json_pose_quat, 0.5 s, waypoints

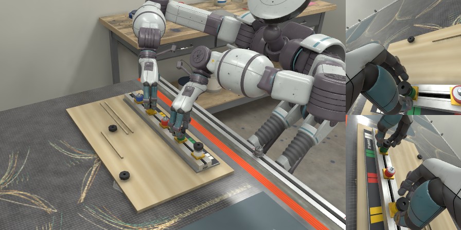R 690 -96 92, 3 2 -100, 57 82 3, 38, tips 21 29 153, 34 87 155, 9 87 155. L 691 125 90, 3 1 -100, -87 -50 -3, 38, tips 22 -29 153, 33 -87 154, 9 -87 154. Base. Camera 1296 1041 806, -45 -73 -52, -85 52 1
{"right": {"position": [0.690, -0.096, 0.092], "rotation": [0.012, 0.300, 0.954, 0.012], "gripper": 0.038, "thumb": [0.021, 0.029, 0.153], "index": [0.034, 0.087, 0.155], "middle": [0.009, 0.087, 0.155]}, "left": {"position": [0.691, 0.125, 0.090], "rotation": [0.009, -0.866, 0.500, -0.010], "gripper": 0.038, "thumb": [0.022, -0.029, 0.153], "index": [0.033, -0.087, 0.154], "middle": [0.009, -0.087, 0.154]}, "base": [0.000, 0.000, 0.000]}

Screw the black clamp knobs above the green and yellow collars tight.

{"right": {"position": [0.692, -0.098, 0.091], "rotation": [0.002, -0.060, 0.998, 0.017], "gripper": 0.030, "thumb": [0.021, 0.034, 0.153], "index": [0.034, 0.083, 0.155], "middle": [0.009, 0.082, 0.155]}, "left": {"position": [0.692, 0.122, 0.090], "rotation": [0.018, -0.997, 0.075, 0.000], "gripper": 0.032, "thumb": [0.022, -0.033, 0.153], "index": [0.033, -0.083, 0.154], "middle": [0.009, -0.082, 0.154]}}
